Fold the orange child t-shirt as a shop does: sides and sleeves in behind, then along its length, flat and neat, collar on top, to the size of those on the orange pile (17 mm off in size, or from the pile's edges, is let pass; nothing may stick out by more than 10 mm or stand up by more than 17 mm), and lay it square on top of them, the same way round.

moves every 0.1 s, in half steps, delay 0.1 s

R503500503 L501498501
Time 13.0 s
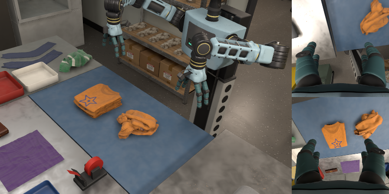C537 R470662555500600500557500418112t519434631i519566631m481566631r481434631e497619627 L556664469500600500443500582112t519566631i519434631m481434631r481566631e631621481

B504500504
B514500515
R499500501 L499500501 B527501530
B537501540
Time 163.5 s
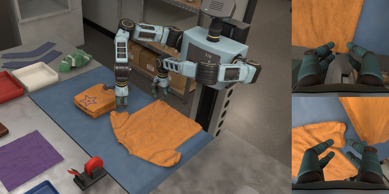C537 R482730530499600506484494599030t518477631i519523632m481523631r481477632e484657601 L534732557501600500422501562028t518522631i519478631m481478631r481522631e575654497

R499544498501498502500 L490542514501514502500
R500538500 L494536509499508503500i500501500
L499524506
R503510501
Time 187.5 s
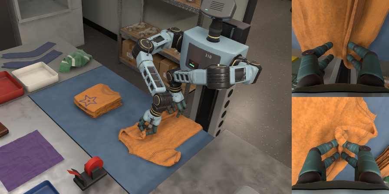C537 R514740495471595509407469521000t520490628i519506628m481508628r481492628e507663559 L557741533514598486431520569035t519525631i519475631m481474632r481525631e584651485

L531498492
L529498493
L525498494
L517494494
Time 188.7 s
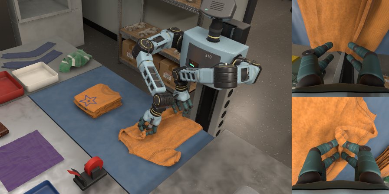C537 R514740495470595509407469521000t520490628i519506628m481508628r481492628e507663559 L563737530514598486431520569035t519525631i519475631m481474632r481525631e590647481

hold
R504502500499500498500
R508506497498500497500
R512506497496500493500
R512504497495500489500t499522488i500471479m500469478r500531479
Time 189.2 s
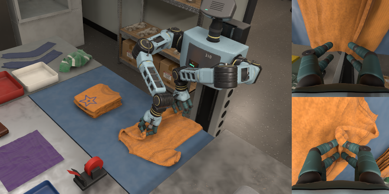C537 R515741495472596508407470521000t520490628i519506628m481508628r481492628e507663559 L563736530515598486431520569035t519525631i519475631m481474632r481525631e590647481

R511502498494500487500t499519490i500474483m500473482r500527483
R509500499496500486500t499517492i500476485m500475484r500525485
R507498500495500484500t499512495i500483491m500481490r500518490
R506498501495500484500t499500500i500500499m500498499r500501499
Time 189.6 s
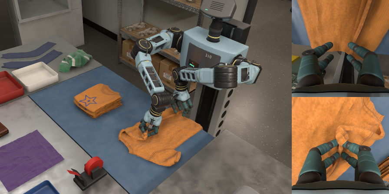C537 R517742494479598506405478522000t519490629i519506628m481508628r481492628e506664560 L563736530515598486431520569035t519525631i519475631m481474632r481525631e590647481

R506498501497500483500t499491502i500512503m500510502r500490502
R506498501497500483500t500489502i500515503m500513503r500487503
R506498501495500484500t500486502i500519503m500518503r500483503
R506498501495500484500t500493501i500510502m500510502r500490502
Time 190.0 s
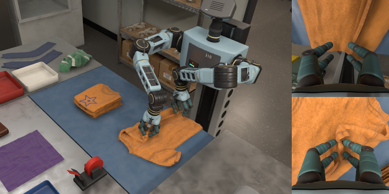C537 R518741494488599503403488523019t519481631i519516630m481516630r481483630e503665562 L563736530515598486431520569035t519525631i519475631m481474632r481525631e590647481

R510498501496500486500t500495500i500507500m500507500r500493500
R516498499497500488500i500503500
R528498496498500489500
R541498493e513498487
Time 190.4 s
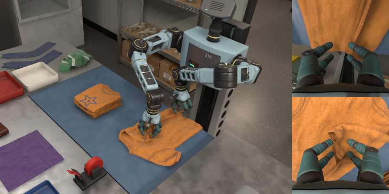C537 R520741494496600501403496523034t519475631i519525631m481525631r481475631e501666564 L563736531515598486431520569035t519525631i519475631m481474632r481525631e590647481

R547498492498500494500
R544498491
R535496495498502497500
R521490496498504497500
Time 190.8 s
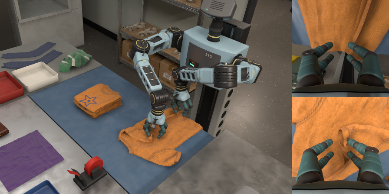C537 R527741492499600500403499523035t519474631i519525631m481526631r481474631e503666562 L563736530515598486431520569035t519525631i519475631m481474632r481525631e590647481

R509480499499506498500
R503470501500508500500
R500462500500508500500
R500460500
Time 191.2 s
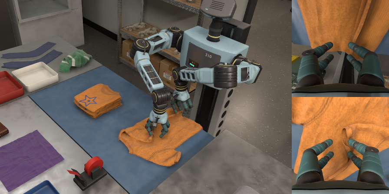C537 R529738491500600500404500526035t519474631i519525631m481526631r481474631e504665562 L563736530515598486431520569035t519525631i519475631m481474632r481525631e590647481

R498464501500506500500
R498472501
hold
R500492500
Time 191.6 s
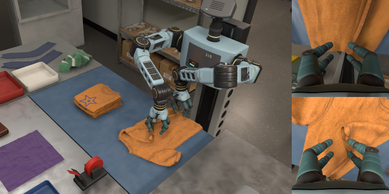C537 R528732491500600500404500529035t519474631i519525631m481526631r481474631e503662562 L563736530515598486431520569035t519525631i519475631m481474632r481525631e590647481

R501496502
hold
R501498502
hold
R497498502500502500500t500502500i500497500m500497500r500503500 L502498496500498500500m500501499
R493496504500508500500t500505499i500491498m500491498r500508498 L504494483499494503500
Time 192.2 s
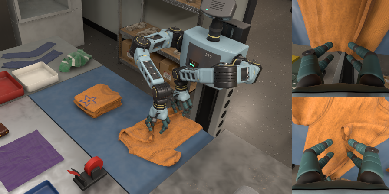C537 R528732491500600500404500529035t519474631i519525631m481526631r481474631e503662562 L563736530515598486431520569035t519525631i519475631m481474632r481525631e590647481

R483492506498514501500t500503499i500496499m500496499r500504499 L506488465500488504500t500498500i500503500m500505499r500496500
R473486510497522502500t500500501i500501500m500501500r500500501 L511480446500482507500t500494499i500510498m500511498r500490498
R463484512497528502500t500499501i500503501m500502501r500498501 L512476429501476509500t500497499i500505499m500505499r500495499
R455482514497534502500i500502501 L512472414502472511500t500490497i500515495m500514495r500485495
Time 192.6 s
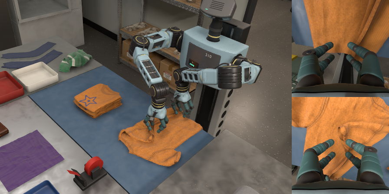C537 R526731492500600499407500536027t519478630i519521630m481521630r481479630e502661564 L564735526513598487427519565030t519523631i519477631m481478630r481522631e594645477

R450482515496538500500t500502500i500497500m500497500r500503500 L511472408503470512500t500500501i500498501m500497501r500502501
R450480515496540500500t500508498i500488497m500488497r500512497 L508470408501468513500
R453482516497542502500t500504499i500495499m500495499r500505499 L503472408501466513500t500503502i500494503m500494503r500506503
R455484514497542502500t500511497i500485495m500485495r500515495 L499474413501466513500r500503501
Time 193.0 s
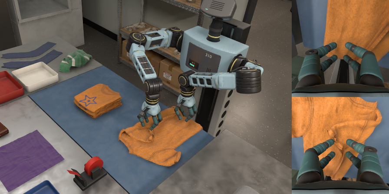C537 R518728494499600497416501554025t519479631i519520630m481520630r481480630e498659568 L565730511508599490416512552021t519520630i519482630m481483630r481517630e611643469

R455486512497542502500t500500501i500500501m500500501r500500501 L494478416501466513500t500498500i500503500m500502500r500497500
R457488511497542502500t500504499i500495499m500495499r500505499 L489482422501466513500t500493498i500510497m500510497r500489497
R460490508497540502500t500496502i500507503m500507503r500493503 L483484428501466513500t500497499i500505499m500504499r500495499
R464490506497540502500 L477486434501466513500t500492498i500512496m500513496r500488496
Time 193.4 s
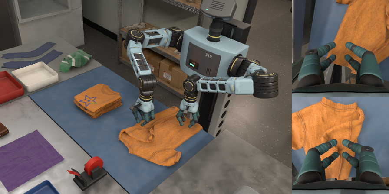C537 R510726496497600495432501573011t519485630i519512629m481512629r481488629e495658572 L564727496502600493406504535020t519518631i519482631m481482630r481517631e625644465

R467492504496540500500t500498501i500504502m500505502r500496502 L471488443501466513500t500500501i500500501m500500501r500499500e519500500
R469494500496542500500i500502501m500502501 L463492450500466512500t500496499i500506498m500506498r500494498e503500501
R473498498496542500500t500502499i500498499m500498499r500503499 L459494457500466512500t500503501i500494502m500494502r500507502
R475500497493542500500t500506498i500492497m500492497r500508497 L452498462499468510500t500502501i500495502
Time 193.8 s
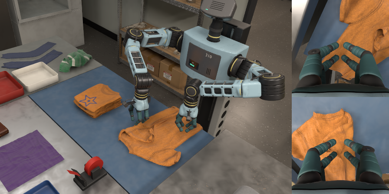C537 R504724496495600494451503587018t519483631i519517631m481517631r481483631e494657574 L560725486496600494401497515009t519514630i519489629m481489629r481510629e630645464

R479502497493540500500t500501499i500497499m500497499r500503499 L449500464499468510500m500494502r500506502
R479502497492540498500t500505499i500492498m500492498r500508498e499494503 L445500466498468508500
R481502496492540498500t500499501i500501501m500501501r500499501e499496503 L444502467498466508500m500499501
R481502496490542499500t500503500i500496499m500496499r500504499 L441502466498466508500
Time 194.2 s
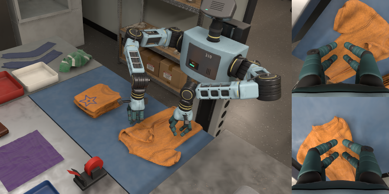C537 R500725495494599492473506596010t519486629i519512629m481512629r481488629e494657575 L551725479492599493400492496015t519516631i519484631m481484630r481515630e626646464

R481506496490542499500t500497501i500505502m500505502r500494502 L441504466498468508500t500498499i500503499m500502499r500498499
R481508496492540498500t500498501r500495502 L439506467498468508500t500499500i500501500m500501500r500500501
R482510495492540498500 L436508470498468508500t500498499i500503499m500503499r500498499
R483510496492540498500 L431510470498466508500t500495499i500507498m500508498r500493498
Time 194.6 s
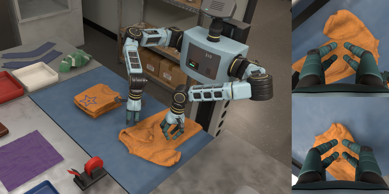C537 R496726494492599488497512599011t519486630i519513630m481513630r481487630e493657575 L541725473490599491403488478014t519515631i519485631m481485630r481515630e618647465

R486512497492542498500 L426512473498466508500t500499500i500502500m500502500r500498500
R488512496490542499500 L424514477499468510500t500496499i500506498m500506498r500494498
R488514496492540498500 L424514482499470510500t500503501i500496501m500496501r500503501
R491514496492536498500 L429516486498472508500r500503501
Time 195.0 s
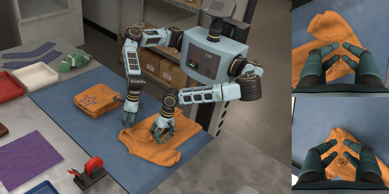C537 R494728493490598486520516597014t519485631i519515631m481515631r481485631e493657576 L529728468488599488410484459007t519512630i519489630m481489630r481511630e609650467

R493512497492530498500t500502499i500497499m500497499r500504499 L440514488497476507500t500503501r500504502
R494510499494522499500t500505498i500492497m500492497r500509497 L452510492497480507500m500498501
R497506499497514499500t500501500i500498500m500498500r500503499 L467506497m500499501
R500502500498508501500t500499501i500502501m500502501r500498501 L483502499
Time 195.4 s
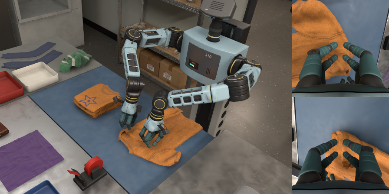C537 R492730492488598483538520590010t519487630i519513630m481513630r481488630e493658576 L518730465486598486418481447013t519515631i519486631m481486630r481514631e599653471

Rm500504502
hold
hold
Rr500499500 L501500502500498500500
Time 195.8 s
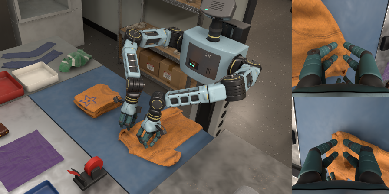C537 R492731492487598483541521589012t519486631i519514631m481514631r481486631e493659575 L516731465485598485419479445013t519515631i519486631m481485631r481515631e597654472

hold
hold
R502498503
hold
hold
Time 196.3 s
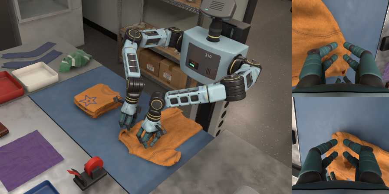C537 R492731492488598483541521589012t519486631i519514631m481514631r481486631e493659575 L515731465485598485420479444013t519515631i519486631m481485631r481515631e597654472

hold
R500502500499502498500 L499502498
R497506499497504499500 L497506495501500502500
R496512498496508500500 L493512493499498503500
R493516497496512500500 L490516492500496504500
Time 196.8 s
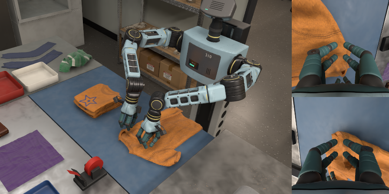C537 R492731492488598483542521588012t519486631i519514631m481514631r481486631e493659576 L515731465485598485420479444013t519515631i519486631m481485631r481515631e597655472

R493520497494516502500 L489522490500494504500
R492524495493518500500 L488526489500494504500
R493528497491520501500 L489530490500494504500
R494530499493520500500 L490530492499494506500
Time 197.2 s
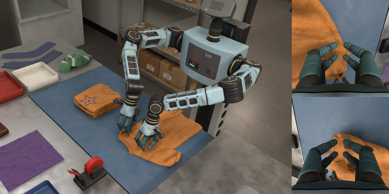C537 R490734491486597481549524584012t519486631i519514631m481514631r481486631e493660575 L513735463484598485422478442013t519515631i519486631m481485631r481515631e596658473

R497530499494516502500 L495532496
R500530500496512500500 L499532498500496504500
R501530502 L503530501e495514503
R501528502498504501500e505512492 L503528501
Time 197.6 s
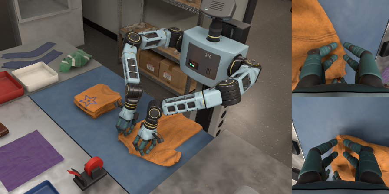C537 R489739490484596479557527578012t519486631i519514631m481514631r481486631e493663575 L512740462482597485424476440013t519515631i519486631m481485631r481515631e594661473

R501522502 L501520502
R503514501 L501516502
R501508502
hold
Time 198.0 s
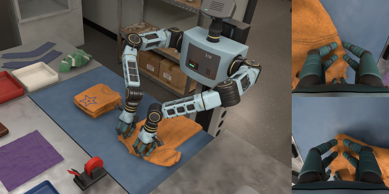C537 R489744490483596478558527577012t519486631i519514631m481514631r481486631e493664574 L512744462481597485425476439013t519515631i519486631m481485631r481515631e593662473

hold
Li500500501
hold
Rm500502501
L500502500m500499500
R499502498 L499502498
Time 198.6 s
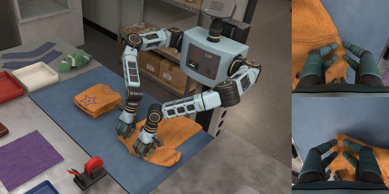C537 R489744490483596478558528577012t519486631i519514631m481513631r481486631e493664574 L512745462481597485425476439012t519515631i519486631m481486631r481515631e593663474

R497502495m500503501 L498502497
R493502493i500501501 L497502495i500498501
R492502491 L494502494m500499501
R488502489 L492502491
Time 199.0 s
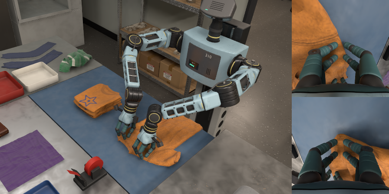C537 R488744489483596478558527577012t519486631i519514631m481514631r481486631e494665573 L511745461481597485424476439012t519515631i519487631m481486631r481515631e593663474

R487502487 L490502492
R486502485 L491502489m500499501
R486502485i500501500 L491502489i500498500
R487502487 L490502488m500498500
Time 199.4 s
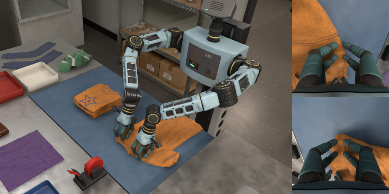C537 R486744487483596478558527577012t519486631i519514631m481515631r481486631e495666572 L509745459481597485425476439012t519515631i519486631m481486631r481515631e592664475

R487502487 L489504490i500498500
R486502485 L489504490
R486502485 L491502489
R486502485i500501500 L491502489i500498501
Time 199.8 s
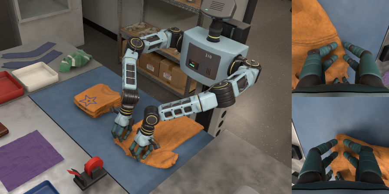C537 R484744485483596478558527577012t519486631i519514631m481515631r481486631e496667570 L508745458481597485424476439013t519515631i519486631m481485631r481515631e590666476

R487502487 L491502489m500499501
R487502487 L491502489
R487502487 L492504491
R489502486m500501500 L492504491
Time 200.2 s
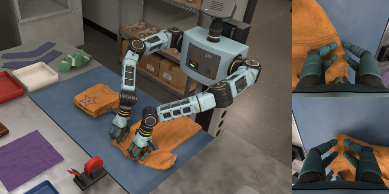C537 R482744482483596478558527577013t519486631i519515631m481515631r481486631e498669567 L506745456481597485424476439013t519515631i519485631m481485631r481515631e588668477

R490502488 L493504493
R492502491 L494504494
Rm500500501 Li500499501
Ri500501501 L499504498
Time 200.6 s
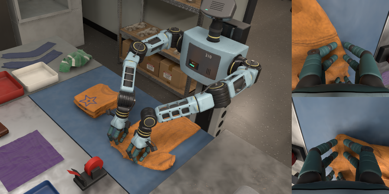C537 R480744480483596478558527577013t519486631i519515631m481515631r481486631e500670565 L505745454481597485424476439013t519515631i519485631m481486631r481515631e587669479

hold
R500502500
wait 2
R502498503502496499500 L503498501499502498500
R503492505503490501500 L507492503499506498500i500497501m500498501
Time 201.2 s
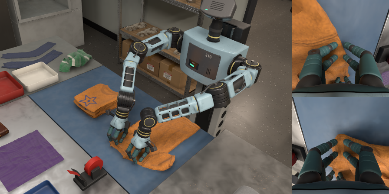C537 R480744480483596478558527577013t519486631i519515631m481514631r481486631e500671565 L504745454481597485425476439013t519515631i519486631m481486631r481515631e586669479

R505484508507482500500m500501500 L509484504500510496500
R507474512509474499500 L513474506501514494500t500501500i500497500m500497500r500501500
R511466514512468500500i500500499 L518464505502516492500i500499500m500499500
R514464515512462500500m500500499 L522460505501518490500t500502500i500500499r500502500
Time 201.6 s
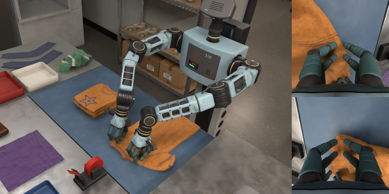C537 R480741481486597480550524583013t519486631i519515632m481515632r481486631e500669566 L505742454483598486420478444016t519515631i519483632m481484632r481515631e587668478

R516466514514460500500 L522462505501520490500t500501500
R516470514514460500500 L524466504502522489500t500501500m500500499
R515478512514460500500 L524470504502522489500
R515486512513460499500 L525474503502522489500t500501500i500499500m500499500r500501500
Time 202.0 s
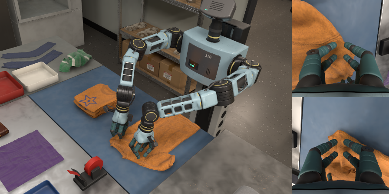C537 R483736483489598485529517594013t519486631i519515631m481515631r481486631e499667566 L509736455487599489413483453017t519516631i519484631m481484631r481516631e589664477

R516492511512458500500 L525478503501522490500
R516496511509458499500 L526482500500522493500t500502500i500498500m500498500r500502500
R518500510507456500500 L527484497500524493500t500501500
R517500508506458498500 L527484495500524493500t500502500m500498500
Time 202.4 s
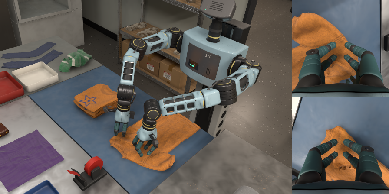C537 R485735485493599490506511599013t519486631i519515631m481515631r481486631e500666565 L513733455491599491407488465019t519518631i519482631m481482631r481518631e591662475

R516500506506458498500 L527484495500526493500t500501500i500499500
R517500504506458498500 L526484493500526493500t500501500i500499500r500501500
R517502504506456498500 L528486492500524493500t500501500i500499500m500499500
R518502503504456500500 L530486491500524493500i500498500m500498500r500502500
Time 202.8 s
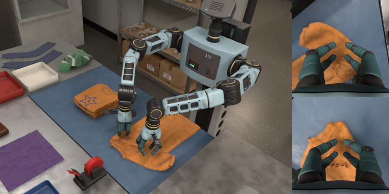C537 R488735485496600492481507598013t519486631i519515631m481515631r481486631e500667565 L517730454494599492403492479022t519519631i519481631m481481631r481519631e594660473

R518502503504458500500 L531486490500524493500t500501500
R520502502504458500500 L531488490500524493500t500501500i500498500r500502500
R522502501506458498500 L531490490500524493500t500501500
R523504499507456500500 L531490490500526493500t500502500m500499500
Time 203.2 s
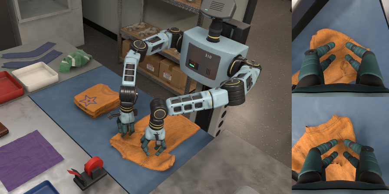C537 R491736485498600494457505590013t519486631i519515631m481515631r481486631e501668564 L522728452497600493400496493025t519520631i519479631m481479631r481521631e598659471

R523504499507456500500 L532492491500526493500i500499500r500501500
R524504501504458500500 L535492492500524493500i500499500m500498500r500502500
R524504501504458500500 L536494494500524493500t500501500i500499500
R524506501504458500500 L536496494501526494500t500502500i500498500m500498500r500502500
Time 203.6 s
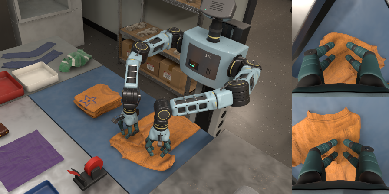C537 R495737485499600497436502577013t519486631i519515631m481515631r481486631e503669562 L527727450499600493400500507027t519522631i519478631m481478631r481522631e601658469

R529510501504460500500 L538498497503530493500
R533514500503462501500 L544500498505534492500t500502500i500497500m500498500r500502500
R539518499502466499500 L549502500506538491500i500498500
R543522497500468500500 L550506501506540491500t500502500i500498500m500498500r500502500e530496488
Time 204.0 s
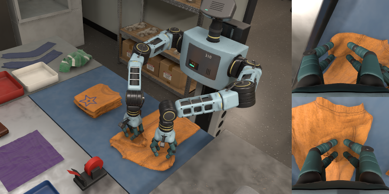C537 R499738484500600500420500560013t519486631i519515631m481515631r481486631e505670560 L534727449502600495403503525032t519524631i519476631m481476631r481524632e606657467

R546520494500472500500 L540506503505536492500
R550514492500478500500 L527506505505528492500t500501500
R553508490500486500500 L514504503502518496500
R555504489 L507504503
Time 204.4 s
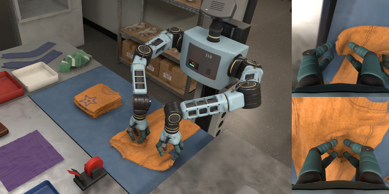C537 R507742483500600500412500547013t519486631i519515631m481515631r481486631e507671559 L540728449505600497410506543035t519526631i519475631m481475631r481525632e611656465

R558502487 L504502502
R560500486 L504502502
R559500489
R557498492t500499500r500499500 L502502503
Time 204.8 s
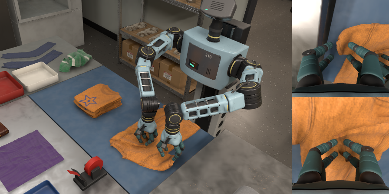C537 R516742480500600500411500546013t519486631i519515631m481515631r481486631e511671556 L541729449506600497411506546035t519526631i519475631m481475631r481525632e611656465

R551496498499506498500 L499502503
R547490503499510498500t500498500i500501500m500501500 L499504503
R543478508500516500500t500499500r500499500 L499504503
R541466512500518500500t500499500m500502500r500499500
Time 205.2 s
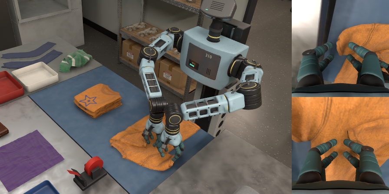C537 R525742479500600500413500549015t519484631i519515631m481515631r481485631e513671554 L541730449506600497411506546035t519526631i519475631m481475631r481525632e611657465

R536458513500518500500r500499500 L502502503
R532458513500518500500t500499500i500501500r500499500 L502502503
R524462511500514500500
R516472511500510500500 L499502503
